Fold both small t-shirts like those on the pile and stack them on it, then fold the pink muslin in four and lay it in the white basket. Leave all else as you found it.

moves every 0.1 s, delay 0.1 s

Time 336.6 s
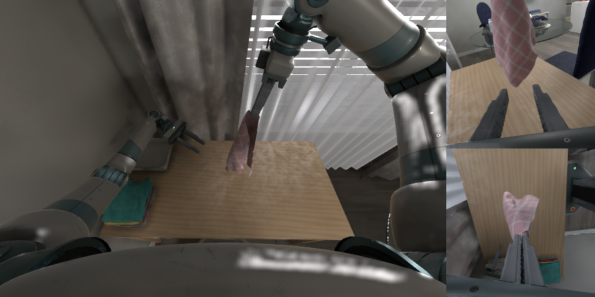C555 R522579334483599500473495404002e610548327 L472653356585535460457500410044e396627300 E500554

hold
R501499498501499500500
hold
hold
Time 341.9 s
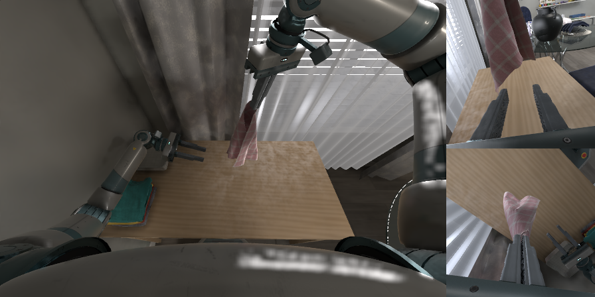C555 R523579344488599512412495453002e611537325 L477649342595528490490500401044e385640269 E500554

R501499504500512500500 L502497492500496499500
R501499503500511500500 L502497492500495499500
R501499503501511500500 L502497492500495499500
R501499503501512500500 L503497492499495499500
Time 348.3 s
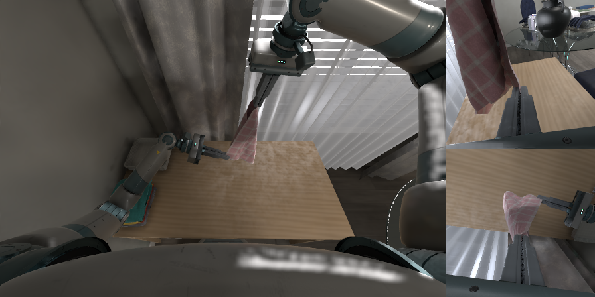C555 R526581348487598517401487500002e614538323 L504647339593536492492500400002e398644274 E500554

R508508503499515508500 L480494505501499511500
R507508502498515508500 L481494505501499511500
R507509502497515508500 L481494505501499511500
R506509503496515508500 L482493505501499511500
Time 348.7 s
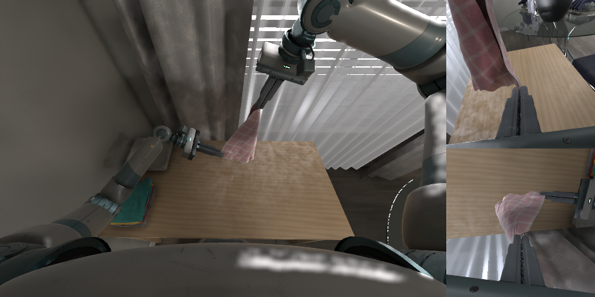C555 R529584350481596518404477518002e620543319 L497645341587548494493500400002e392639279 E500554

R507509503496515508500 L481493505500500511500
R506510503495514508500 L482491506500500511500
R506510502495514508500 L482492506500499511500
R505510502493514508500 L483492505501499511500
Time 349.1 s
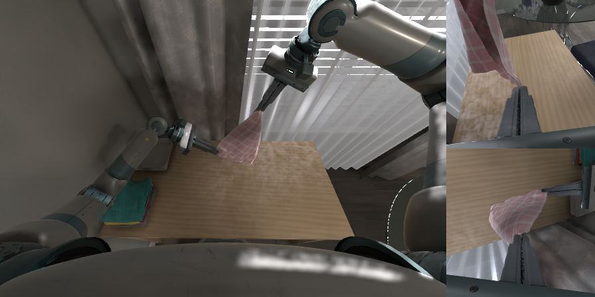C555 R531589351474595517413469538002e627549315 L490642344579561494494499400002e386632286 E500554

R506510502493514508500e513511489 L484491505501499511500
R505510502492513508500 L483491505501500511500
R505510502492513508500 L483491506500499511500
R504511502492513508500 L485491506500499511500
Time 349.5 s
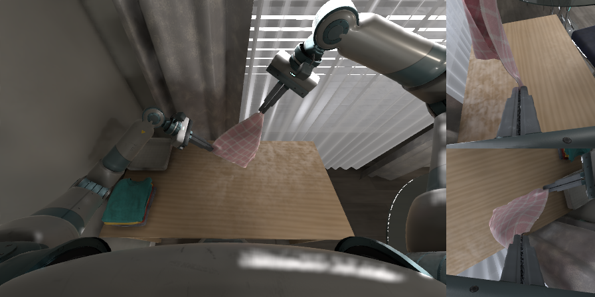C555 R533592352468594513422466553002e630551312 L485640346571570496494500400002e384627290 E500554

R503511503492513507500 L486490505501499511500e501486517
R503512502491513506500 L486490505501500510500
R503511502489513505500 L486490505500500510500
R503512502489512505500 L486490506500500510500
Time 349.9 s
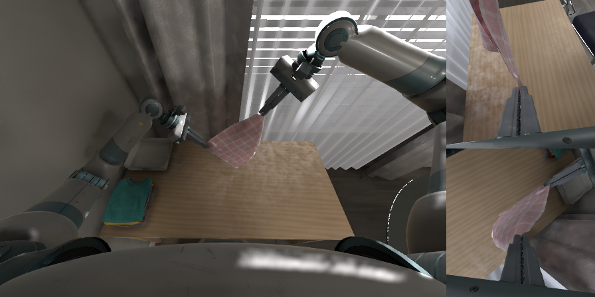C555 R534596354462592509435466568002e633555309 L480637348562578497495500400002e383622296 E500554

R502512502489512505500 L486490506500499511500
R501513502489512505500 L487489506501499511500
R500513502489513505500 L487488505501499511500
R500514502490513505500 L488487505501499511500
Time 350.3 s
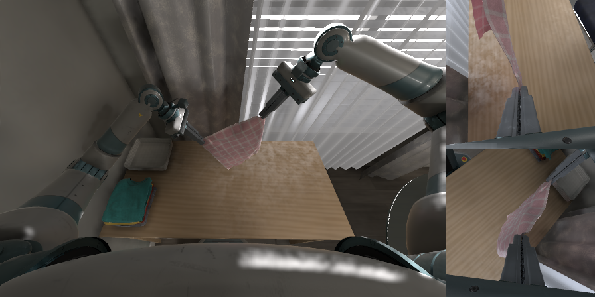C555 R535601355457590502448473581002e634559308 L475633350552586498496500400002e384616302 E500554

R499514501492514505500 L487487506500499511500e500475521
R499515502492515505500 L488486507500499511500e497467523
R499516502492515504500 L488486507500499512500e494462523
R499516502492515504500 L488486507500499512500e495460523
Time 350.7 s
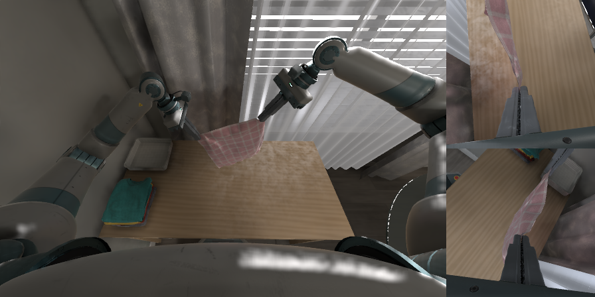C555 R535607356451587500467481592002e635564306 L471628353538593499497500400002e383604311 E500554

R498516502492514504500 L489486507500499512500e497460522
R498516502492514504500 L490486507500499512500e499460521
R497516502491514504500 L491485506500499511500e502460520
R496517502491514504500 L491485506500500511500e503460519
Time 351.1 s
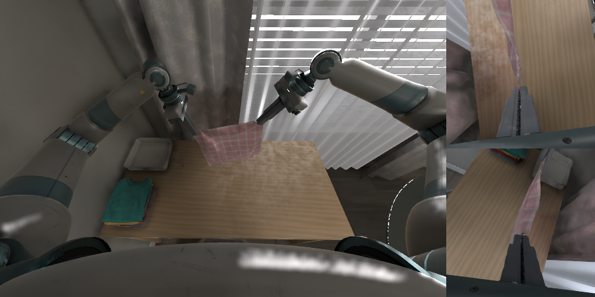C555 R534612357447585500481488598002e636567305 L468624356526597499498500400002e382594316 E500554

R495516502491514504500 L491485506500499511500e505462518
R495514501493512504500 L493487506500499510500e506468515
R496510500495509503500 L495490504500499508500e507475512
R497505500497506502500 L497494502e504484507
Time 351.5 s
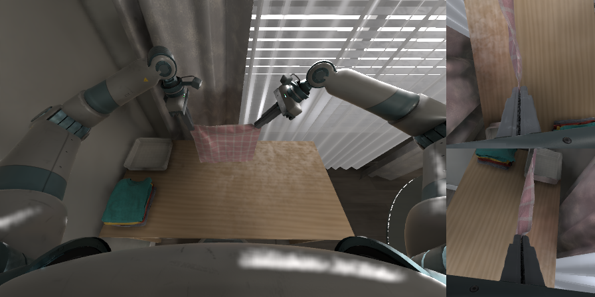C555 R533618358443582501499498600002e636571303 L465620358512599499500499400002e384578323 E500554

R498502499
hold
hold
hold
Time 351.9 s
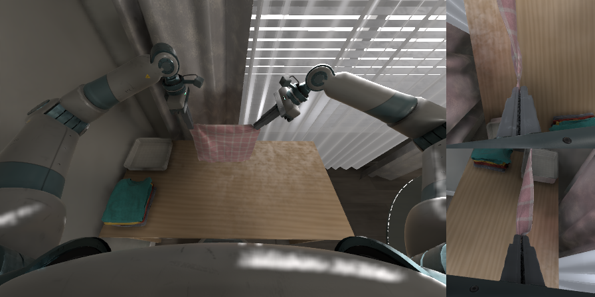C555 R533619358442582501501500600002e636571303 L465619359510599499500499400002e384576324 E500554

hold
hold
hold
R499498498
hold
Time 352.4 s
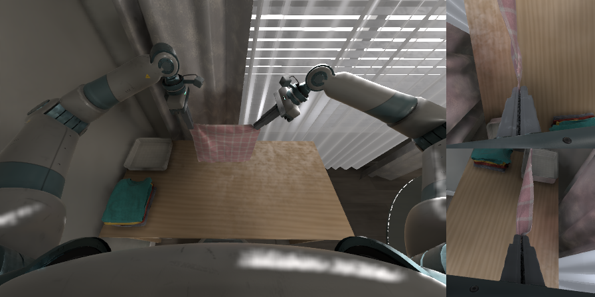C555 R533619358442582501501500600002e636571303 L465619359510599499500499400002e384576324 E500554

hold
R499499499
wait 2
R500502502500500499500 L499503502501500501500
R501506506500500498500 L498508505e500496501
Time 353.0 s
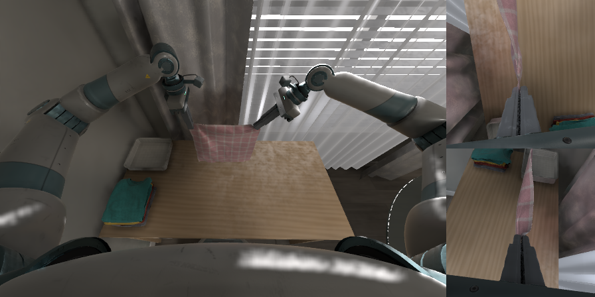C555 R532619358442582501501500600002e636571303 L465619359510599499500499400002e384576324 E500554

R502512510500500497500 L498515509501500502500e501494502
R502517512500500496500 L497521512e502497502
R502521509500500496500 L497525510501500502500
R502524505501500496500 L497528506502500502500
